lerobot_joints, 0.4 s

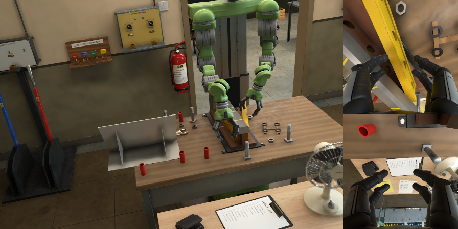R joints 6 -3 54 64 42 -118 -56, 601 -244 174, 34 1 -94, 0 100 1, 54, tips 18 -35 147, 18 35 147, -18 35 147, -18 -35 147. L joints -28 -47 79 75 65 -130 -49, 320 -14 130, -10 -28 -96, 62 74 -28, 54, tips 19 35 146, 18 -35 147, -18 -44 146, -18 35 147. Torso joints 768. Base. Camera 1937 -648 1099, -87 9 -48, 16 98 -12
{"right_j1.pos": 6.1, "right_j2.pos": -2.5, "right_j3.pos": 54.1, "right_j4.pos": 64.4, "right_j5.pos": 42.4, "right_j6.pos": -118.3, "right_j7.pos": -55.7, "right_grip.pos": 43, "right_thumb_x.pos": 18.5, "right_thumb_y.pos": -34.9, "right_thumb_z.pos": 146.6, "right_index_x.pos": 18.4, "right_index_y.pos": 35.4, "right_index_z.pos": 146.6, "right_middle_x.pos": -18.4, "right_middle_y.pos": 35.2, "right_middle_z.pos": 147.1, "right_ring_x.pos": -18.4, "right_ring_y.pos": -35.2, "right_ring_z.pos": 147.0, "left_j1.pos": -28.2, "left_j2.pos": -47.3, "left_j3.pos": 79.4, "left_j4.pos": 74.8, "left_j5.pos": 64.5, "left_j6.pos": -130.2, "left_j7.pos": -49.2, "left_grip.pos": 43, "left_thumb_x.pos": 18.5, "left_thumb_y.pos": 34.9, "left_thumb_z.pos": 146.4, "left_index_x.pos": 18.4, "left_index_y.pos": -34.8, "left_index_z.pos": 146.8, "left_middle_x.pos": -18.4, "left_middle_y.pos": -43.9, "left_middle_z.pos": 146.0, "left_ring_x.pos": -18.4, "left_ring_y.pos": 35.1, "left_ring_z.pos": 146.6, "t1.pos": 767.9, "forward.pos": 0.0, "left.pos": 0.0, "turn_left.pos": 0.0}

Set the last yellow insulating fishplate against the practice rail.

{"right_j1.pos": 6.1, "right_j2.pos": -2.6, "right_j3.pos": 54.2, "right_j4.pos": 64.5, "right_j5.pos": 42.4, "right_j6.pos": -118.4, "right_j7.pos": -55.7, "right_grip.pos": 43, "right_thumb_x.pos": 18.5, "right_thumb_y.pos": -35.1, "right_thumb_z.pos": 146.6, "right_index_x.pos": 18.4, "right_index_y.pos": 35.3, "right_index_z.pos": 146.5, "right_middle_x.pos": -18.4, "right_middle_y.pos": 35.4, "right_middle_z.pos": 147.1, "right_ring_x.pos": -18.4, "right_ring_y.pos": -35.0, "right_ring_z.pos": 146.5, "left_j1.pos": -18.0, "left_j2.pos": -39.4, "left_j3.pos": 69.9, "left_j4.pos": 76.4, "left_j5.pos": 74.2, "left_j6.pos": -133.1, "left_j7.pos": -89.4, "left_grip.pos": 43, "left_thumb_x.pos": 18.5, "left_thumb_y.pos": 34.7, "left_thumb_z.pos": 146.3, "left_index_x.pos": 18.4, "left_index_y.pos": -34.6, "left_index_z.pos": 146.9, "left_middle_x.pos": -18.4, "left_middle_y.pos": -35.6, "left_middle_z.pos": 146.8, "left_ring_x.pos": -18.4, "left_ring_y.pos": 35.5, "left_ring_z.pos": 146.8, "t1.pos": 767.9, "forward.pos": 0.1, "left.pos": 0.2, "turn_left.pos": 0.0}
